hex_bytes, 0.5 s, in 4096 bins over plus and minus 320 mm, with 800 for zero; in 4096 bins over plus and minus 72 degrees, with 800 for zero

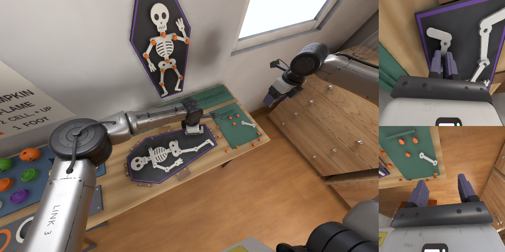R 358 406 358, 0 100 0, 91 0 41, 64. L 19 559 286, 8 100 -1, 4 -1 -100, 10. Camera 585, 0 87 49, 100 0 0

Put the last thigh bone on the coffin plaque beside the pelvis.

800800800800800800514800800800800800800BC7
